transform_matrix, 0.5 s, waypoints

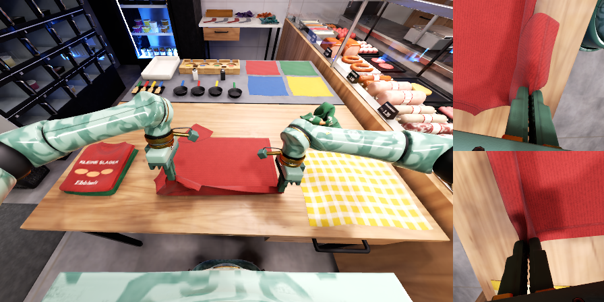R 378 -190 857, -26 1 -97, 97 -2 -26, 5. L 383 173 930, -28 -1 -96, -96 0 28, 4. Base. Head 0 52. Camera 148 0 1351, 62 0 -78, 0 -100 0
right matrix: 0.020 0.966 -0.257 0.378 1.000 -0.018 0.011 -0.190 0.005 -0.257 -0.966 0.857; gripper: 0.005
left matrix: -0.002 -0.961 -0.278 0.383 -1.000 0.003 -0.005 0.173 0.006 0.278 -0.961 0.930; gripper: 0.004
base: 0.000 0.000 0.000
head: 0.002 0.901

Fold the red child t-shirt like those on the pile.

right matrix: 0.021 0.958 -0.287 0.387 1.000 -0.019 0.010 -0.191 0.004 -0.288 -0.958 0.858; gripper: 0.006
left matrix: -0.001 -0.951 -0.309 0.404 -1.000 0.001 0.002 0.172 -0.002 0.309 -0.951 0.928; gripper: 0.001
head: 0.005 0.901
